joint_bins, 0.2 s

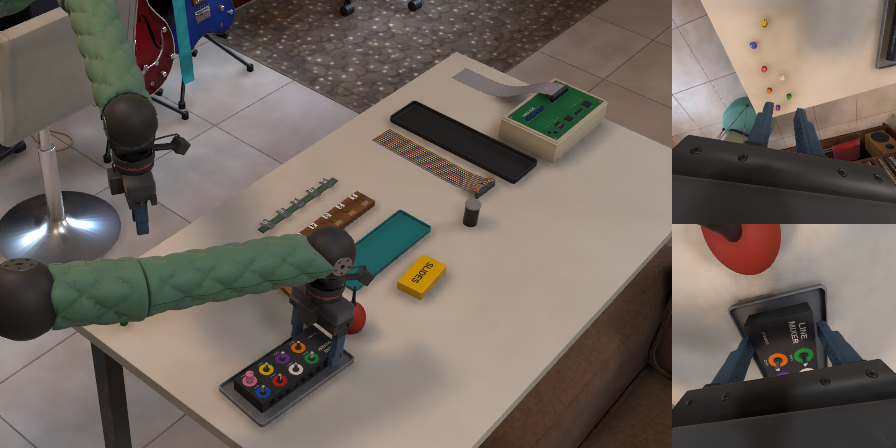R joints 94 5 -111 38 -73 86 -15, 1056 -57 892, -7 -9 -99, 71 -70 1, 82. L joints 113 32 -105 105 107 -83 89, 742 50 1071, 1 0 -100, 34 -94 1, 28. Torso joints 610. Camera 1021 -1300 2228, 3 76 -65, 100 0 6

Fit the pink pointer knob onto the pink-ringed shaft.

136 135 130 141 129 132 133 190 128 128 128 128 128 128 128 64 128
